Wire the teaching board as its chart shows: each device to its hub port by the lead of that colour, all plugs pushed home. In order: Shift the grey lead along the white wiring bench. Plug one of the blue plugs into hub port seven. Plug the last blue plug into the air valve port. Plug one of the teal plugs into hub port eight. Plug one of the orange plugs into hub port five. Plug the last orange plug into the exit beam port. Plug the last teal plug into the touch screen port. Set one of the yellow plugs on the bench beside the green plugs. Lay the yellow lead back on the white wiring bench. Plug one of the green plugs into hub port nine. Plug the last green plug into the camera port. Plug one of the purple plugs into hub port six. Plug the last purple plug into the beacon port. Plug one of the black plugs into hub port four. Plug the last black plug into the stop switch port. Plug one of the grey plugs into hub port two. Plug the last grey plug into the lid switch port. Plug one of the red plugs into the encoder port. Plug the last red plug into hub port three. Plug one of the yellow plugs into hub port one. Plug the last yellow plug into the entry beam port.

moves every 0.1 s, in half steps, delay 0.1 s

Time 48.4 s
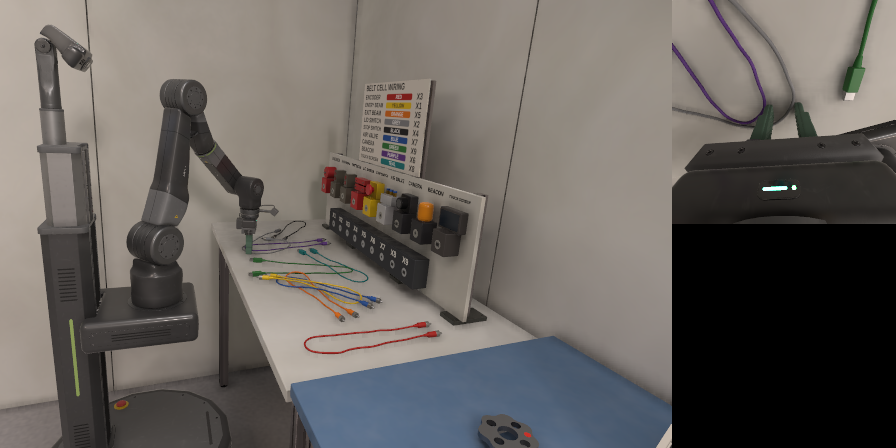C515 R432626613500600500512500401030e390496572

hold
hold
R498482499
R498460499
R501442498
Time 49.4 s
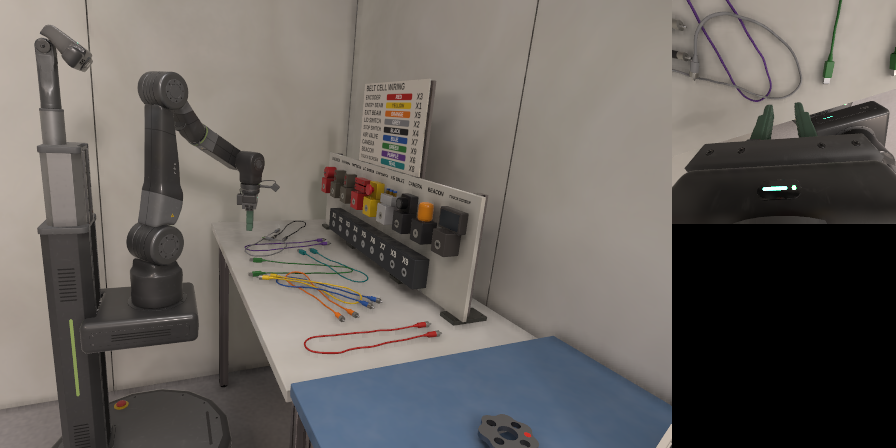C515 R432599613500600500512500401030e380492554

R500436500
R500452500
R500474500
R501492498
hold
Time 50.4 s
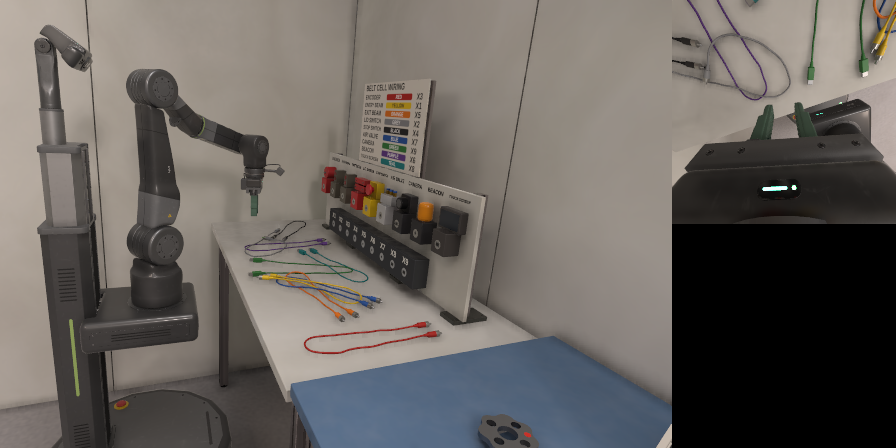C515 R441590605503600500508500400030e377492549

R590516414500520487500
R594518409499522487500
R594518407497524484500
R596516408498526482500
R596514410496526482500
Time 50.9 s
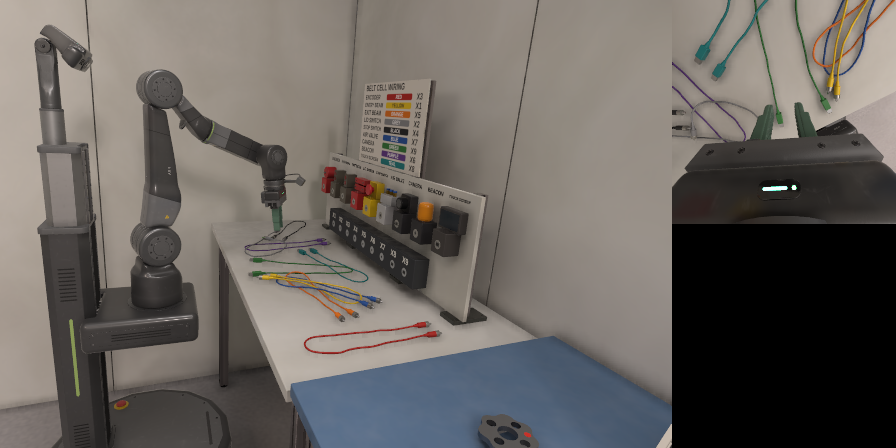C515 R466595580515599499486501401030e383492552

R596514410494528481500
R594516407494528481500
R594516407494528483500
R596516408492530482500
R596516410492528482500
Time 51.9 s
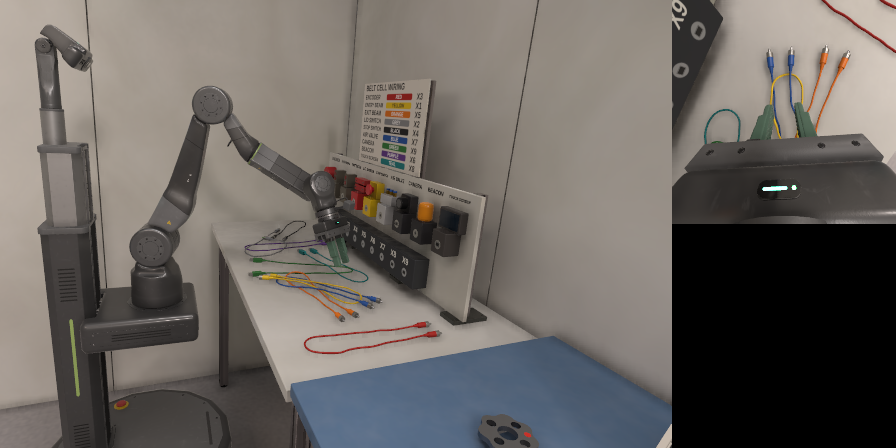C515 R518605530536590473440500420030e421502552

R580524423493516491500
R562526442494512493500
R542524462496508494500
R520514482
hold
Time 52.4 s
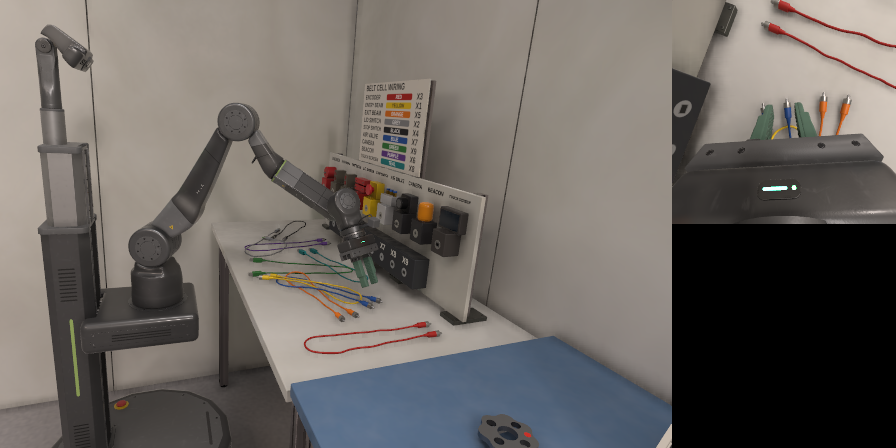C515 R533611516537587466433500426030e436510548

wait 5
R497498501
hold
hold
R493518502
R489540502
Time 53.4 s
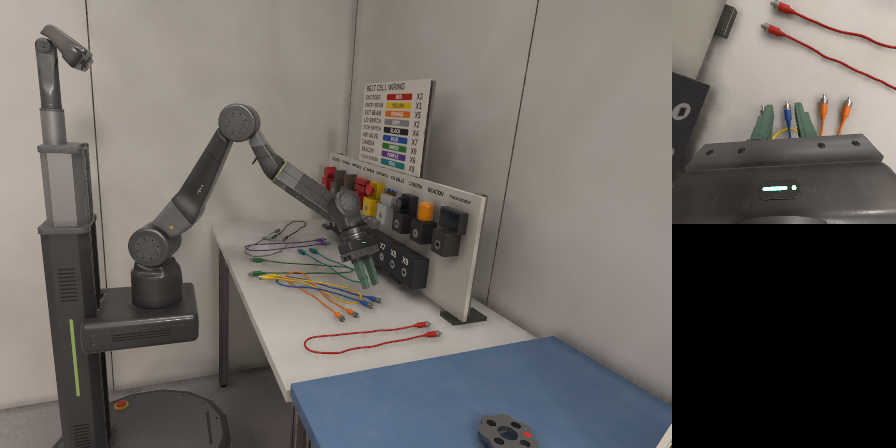C515 R533611516537586466433500426030e436510548

R489550502
R491546501
R496536500500498500500
R497524501500498500470
R497510501
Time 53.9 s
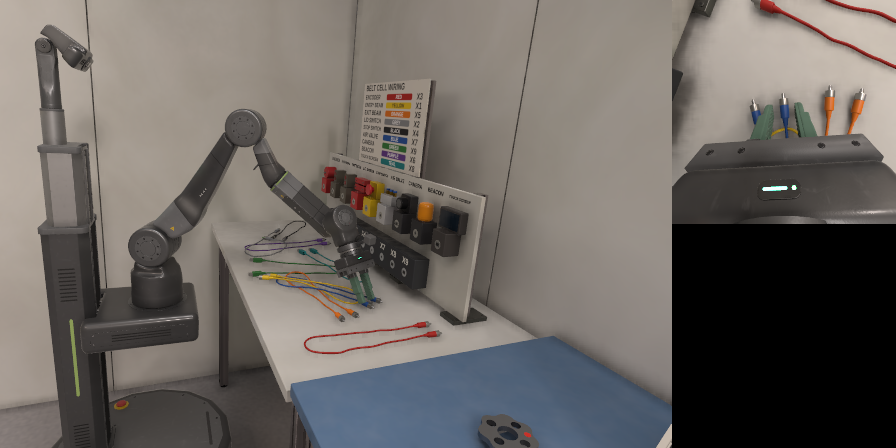C515 R531624517537587466433500426030e441514548

hold
hold
hold
hold
R497470501
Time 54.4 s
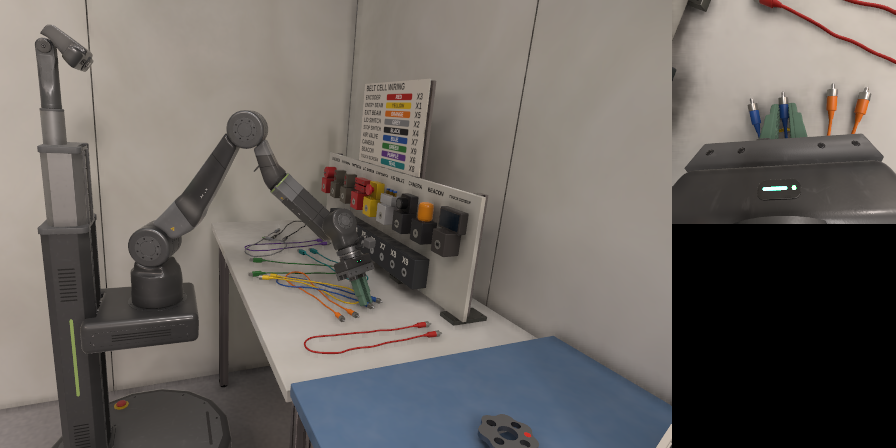C515 R531625517537586466433500426013e441514548

R497442507500496500500
R487422529500480500500
R479418552500462500500
R470426574500448500500
R466444590500440500500
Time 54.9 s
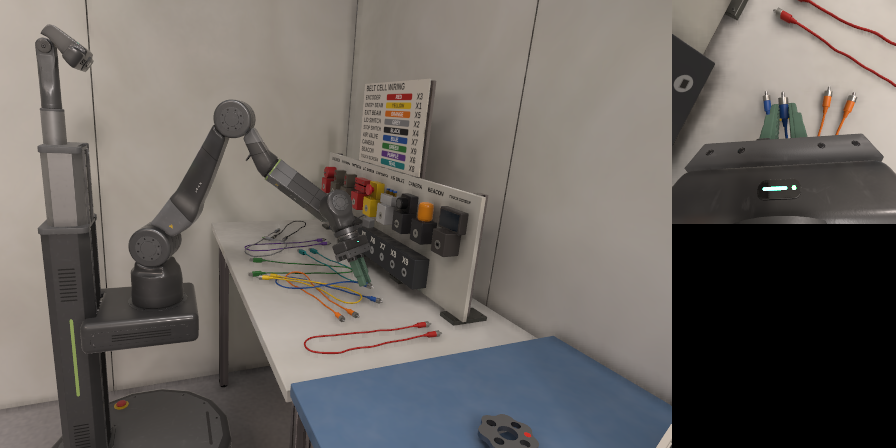C515 R528608525544586475450500413013e426504550

R464462597502436501500
R462476601501432503500
R471492607499432502500
R486508606502436501500
R514526593502446501500
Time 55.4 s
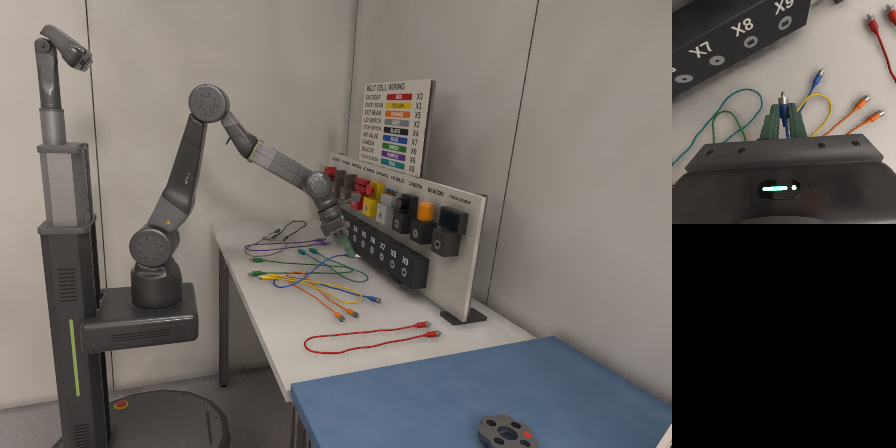C515 R520600550550587501504499400013e414499553

R540538577502456501500
R547538552502474501500
R541528528500488500500
R521512512
R506502502
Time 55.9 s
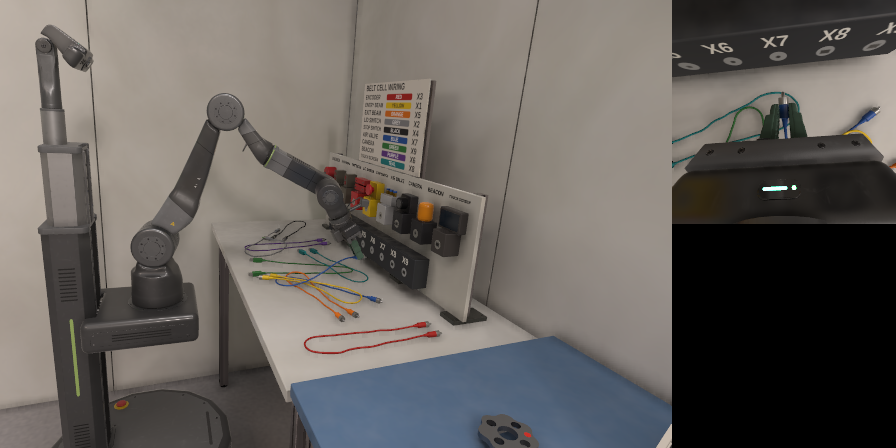C515 R530609568546587518537500407013e426505558

hold
hold
hold
hold
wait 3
R514498507
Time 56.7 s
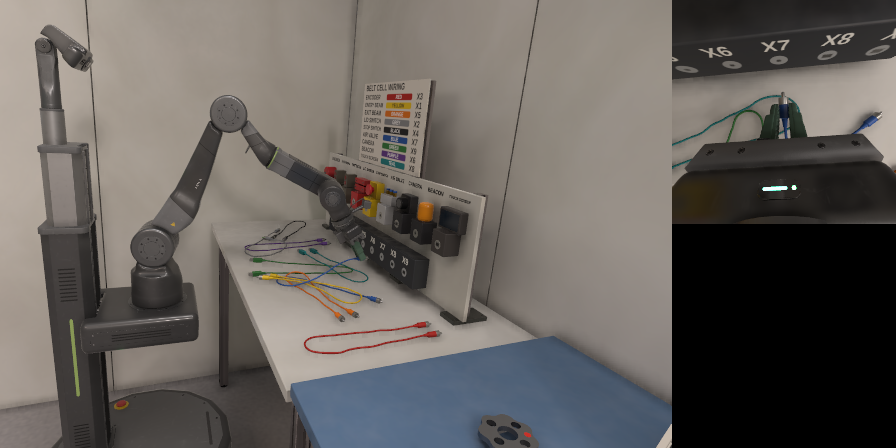C515 R530609568546587518537500407013e426505558

R532498516
R540498519
R537498516
R527498512
R518498509
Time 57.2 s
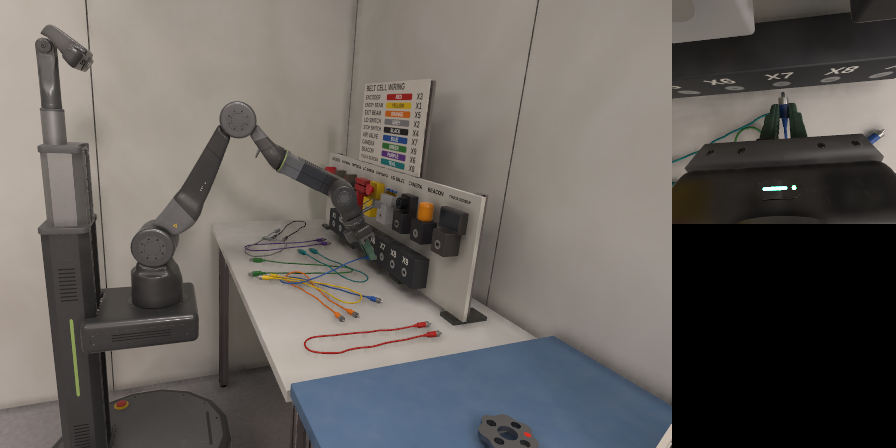C515 R539609572546587518537500407013e432508560

R514496507
R515496506
R517498506
R519498507
R517498506501500496500
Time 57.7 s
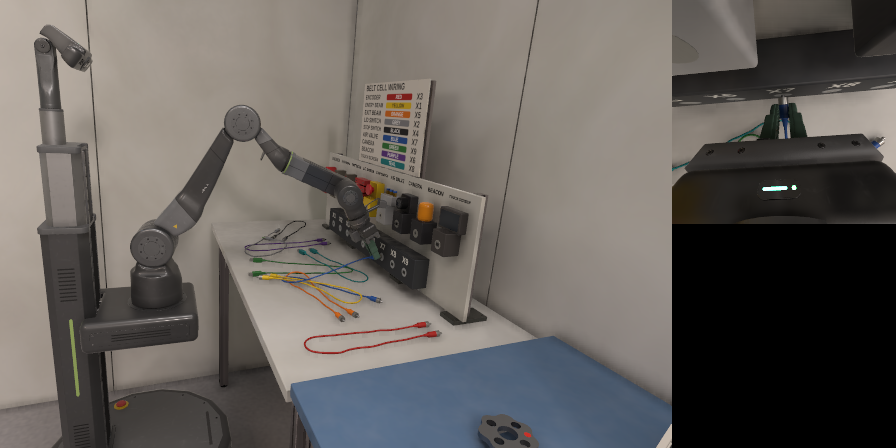C515 R542609573545588518537500407013e435511561

hold
R502498501
R496498499
R494498498
hold
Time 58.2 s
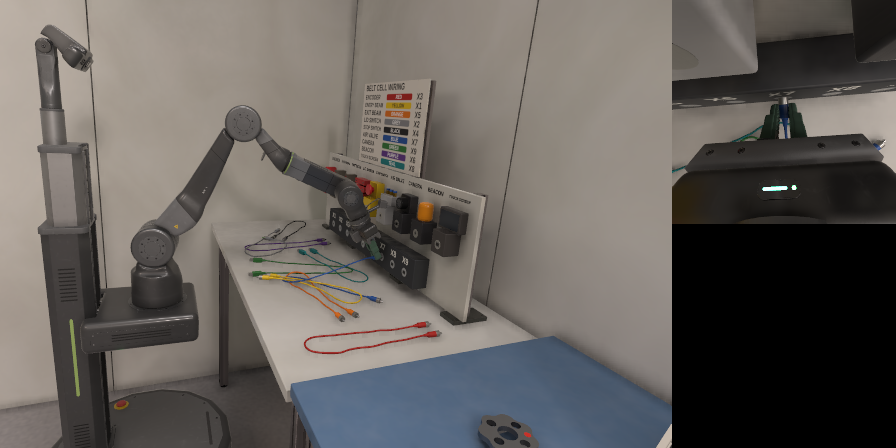C515 R542609573546587519537500407013e435511561

hold
R496496499500500500517
hold
hold
hold
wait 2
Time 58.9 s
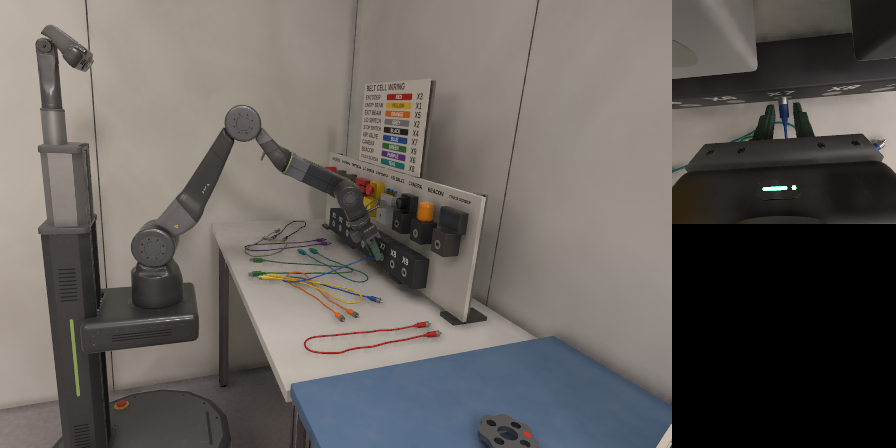C515 R542609573546587519537500407030e435510560

hold
hold
hold
R478476492
R456454479500502500500
R434444458500514500500
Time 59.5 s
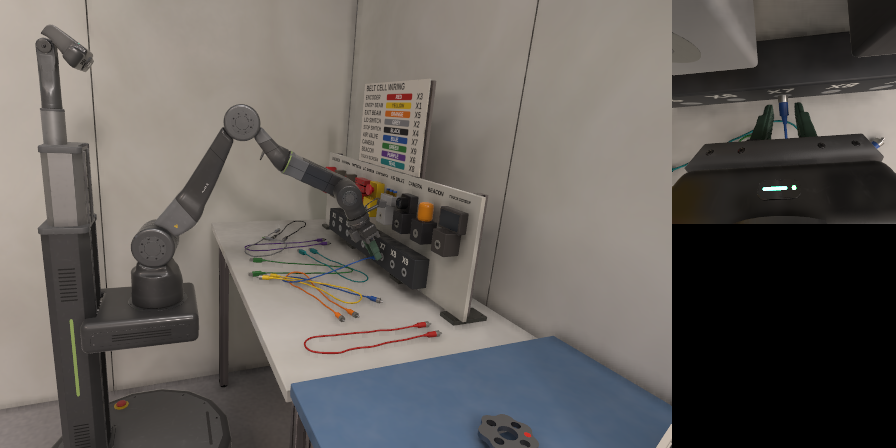C515 R539606572546587519537500407030e430507559

R425452438500530500500
R441472412500548500500
R472496393500562500500
R506514387499570502500
R529522389499572502500
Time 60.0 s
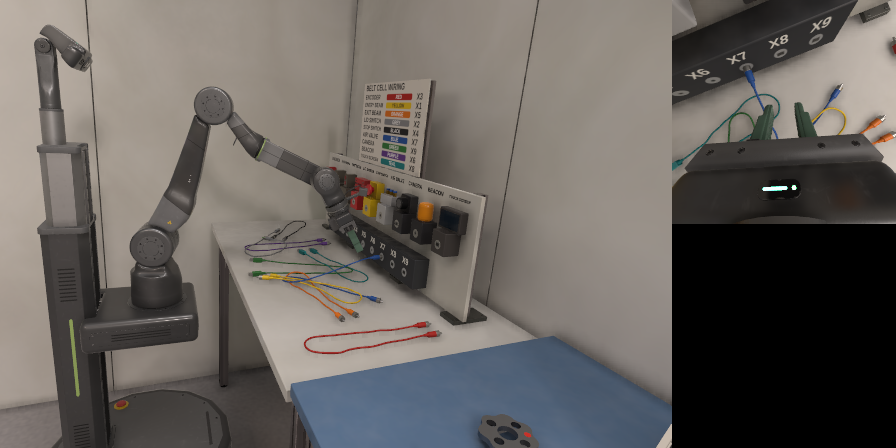C515 R526598550550587499497501400030e419501553

R544532399500566500500
R548540411498558499500
R538548439498544499500
R523546466498528499500
R507528486
